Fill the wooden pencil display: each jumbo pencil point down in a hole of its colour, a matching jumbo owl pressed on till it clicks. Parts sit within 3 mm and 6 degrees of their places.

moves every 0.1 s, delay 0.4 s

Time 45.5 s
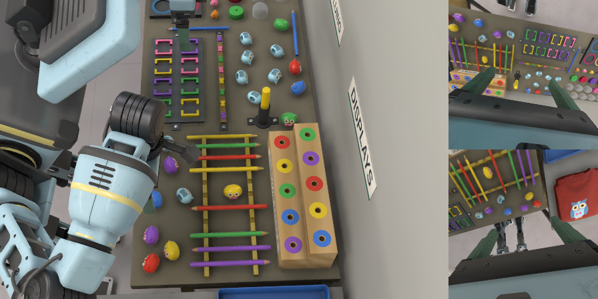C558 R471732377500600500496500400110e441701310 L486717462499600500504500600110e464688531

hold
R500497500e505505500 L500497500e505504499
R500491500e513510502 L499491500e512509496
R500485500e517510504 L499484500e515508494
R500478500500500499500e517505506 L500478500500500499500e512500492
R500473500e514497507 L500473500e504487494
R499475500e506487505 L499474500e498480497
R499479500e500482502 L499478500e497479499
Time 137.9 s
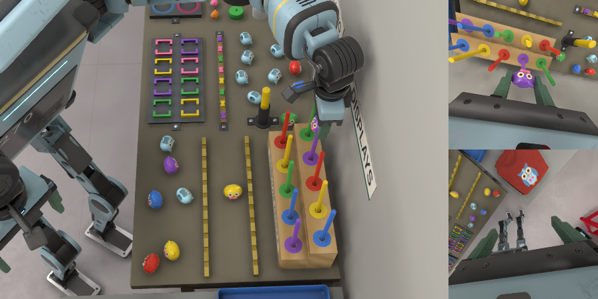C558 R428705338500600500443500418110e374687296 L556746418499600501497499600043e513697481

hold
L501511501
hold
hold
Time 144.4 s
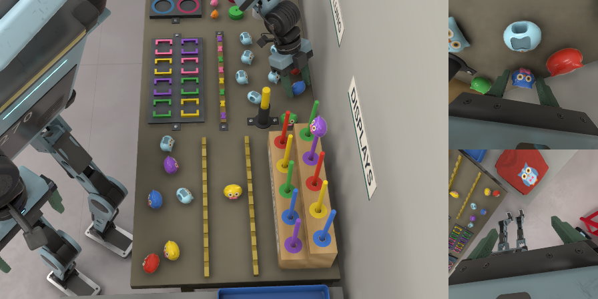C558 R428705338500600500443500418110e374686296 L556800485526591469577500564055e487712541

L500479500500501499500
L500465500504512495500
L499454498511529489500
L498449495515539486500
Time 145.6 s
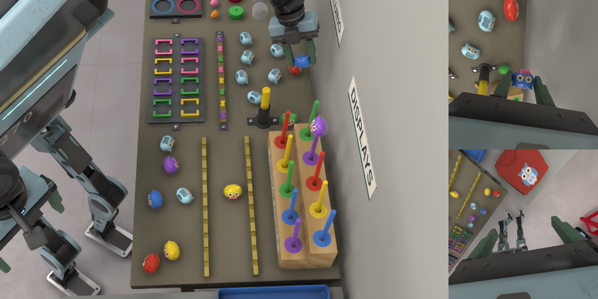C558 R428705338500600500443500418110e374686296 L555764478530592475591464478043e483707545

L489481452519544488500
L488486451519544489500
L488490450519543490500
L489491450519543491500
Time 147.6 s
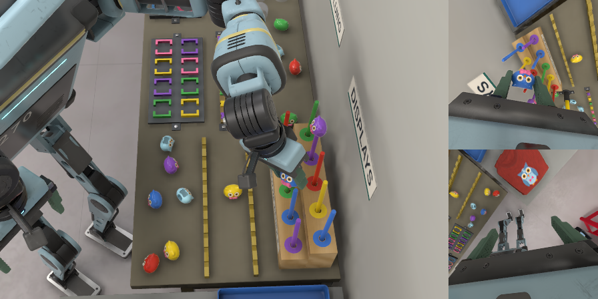C558 R428705338500600500443500418110e374686296 L538730376539592498435530570043e507687453

L527501499511520499500
L515501501506510499500
L505500502501503499500
hold
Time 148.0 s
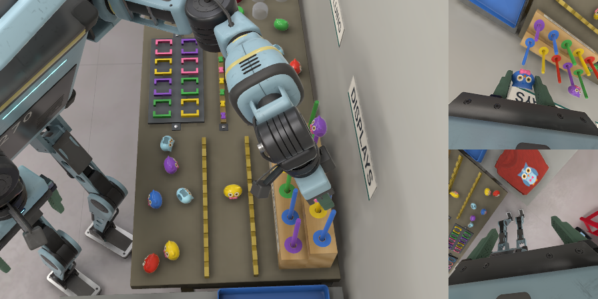C558 R428705338500600500443500418110e374686296 L552729368541591501478509597043e500687438

hold
L500513501500499500500
L500526502500498500490
L500534502
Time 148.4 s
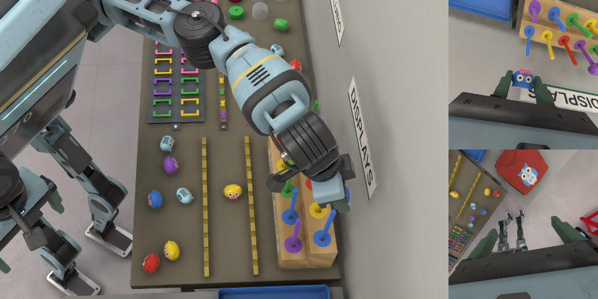C558 R428705338500600500443500418110e374686296 L559729368542591502497499600043e496689432

L501533501500499500500
L500526500
L500515500
L500506500
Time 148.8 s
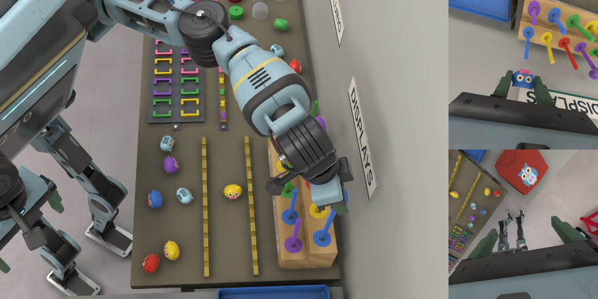C558 R428705338500600500443500418110e374686296 L559734368542591502496499600043e498691434

hold
hold
L498506499
L497512498
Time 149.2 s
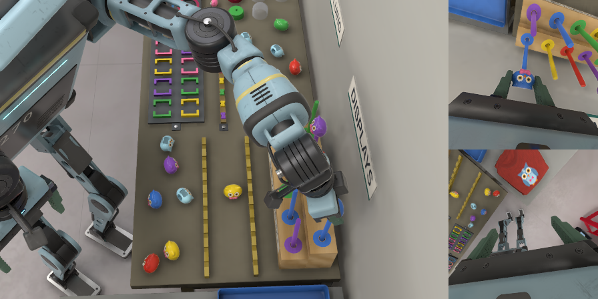C558 R428705338500600500443500418110e374686296 L560746369542591503495499600043e500697435

L499515499
L500516500
L500517501
L501517501
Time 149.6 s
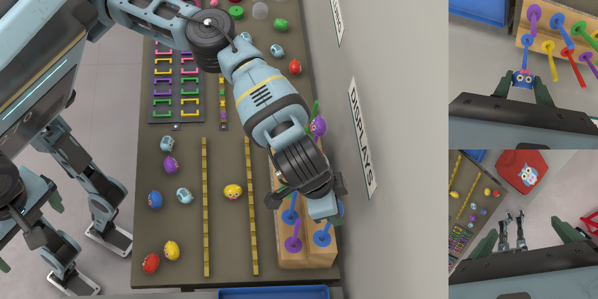C558 R428705338500600500443500418110e374686296 L559747368542591503495500600043e500697435

hold
hold
L501507501
L501499500
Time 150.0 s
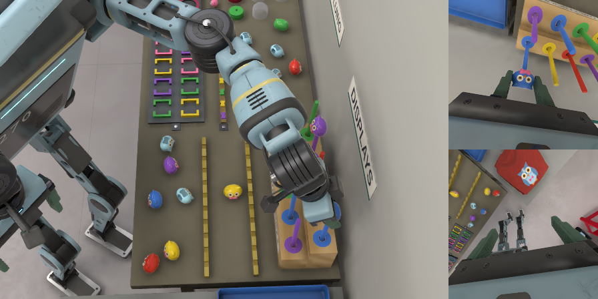C558 R428705339500600500443500418110e374686296 L558748368544590502495500600043e500698435

L501499500500500503500
L499499501500500503512
hold
hold
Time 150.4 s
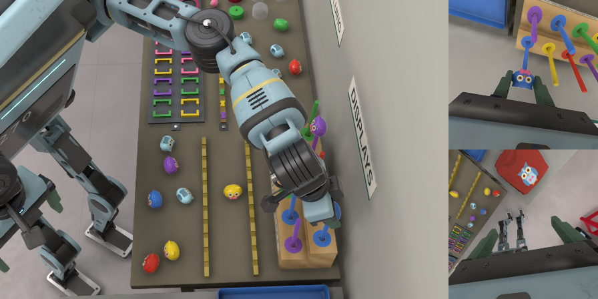C558 R428705338500600500443500418110e374686296 L559748368543590502495500600043e500698435

L500501499
L498501499
L486498500
L473497500500500501500
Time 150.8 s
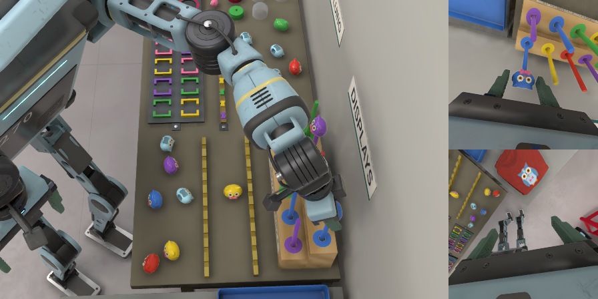C558 R428705338500600500443500418110e374686296 L559748368540592503495499600055e500698435

L461501500500498502500
L453507500499496503500
L451516500499495504500
L453525501499495504500
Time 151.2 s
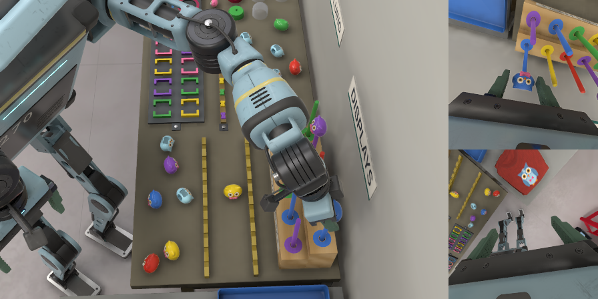C558 R429705338500600500443500418110e374686296 L556747368540592503495500600055e501697436

L455530501500495504500
L456530502500495504500
L455531501499496504500
L456530501499496504500
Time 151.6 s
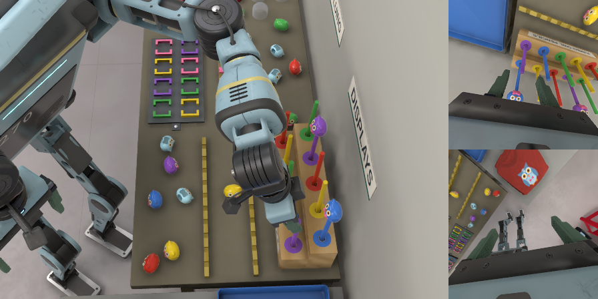C558 R428705338500600500443500418110e374686296 L539749368538593503491500600055e504696442

L456530501500495504500
L456530501500495504500
L456530501500496504500
L456530501500496504500
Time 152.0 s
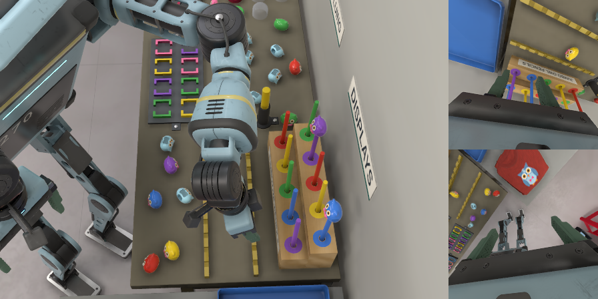C558 R428705338500600500443500418110e374686296 L519762368532595505484501599055e504702442

L456530501499495504500
L457528501499495504500
L464523501500496503500
L474517500500497502500
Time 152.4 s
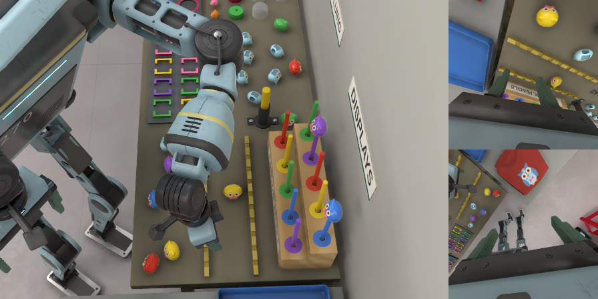C558 R428705338500600500443500418110e374686296 L497777369526596506476500597055e502709438

L486509500
hold
hold
hold
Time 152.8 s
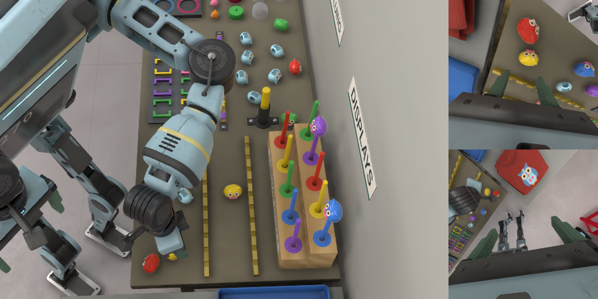C558 R428705338500600500443500418110e374686296 L479788369521598507469499595055e499717433

L500510499
L500519499500499500500
L500521500
L501518500
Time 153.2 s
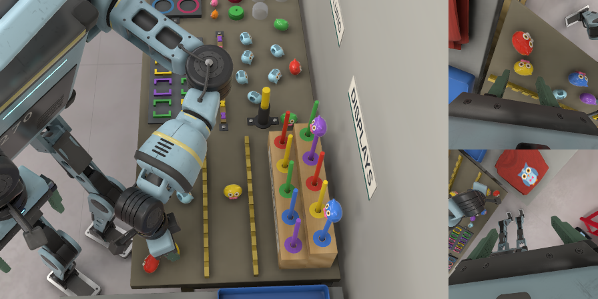C558 R428705338500600500443500418110e374686296 L475791369520598508468499595055e497719432

L500512500
L500505500
hold
hold
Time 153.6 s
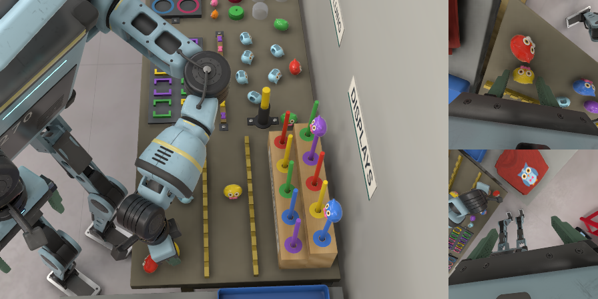C558 R428705338500600500443500418110e374686296 L475798369520598508467499594055e496722432

L500500501500500500485
hold
hold
hold
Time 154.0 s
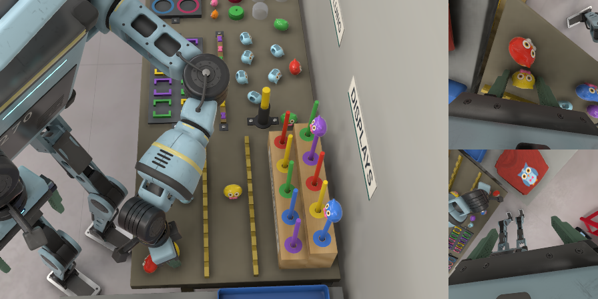C558 R428705338500600500443500418110e374686296 L475800369520598508467499594055e496724432

L500498500
L500486500
L501473500
L506461501500502500500
L513455502500503501500
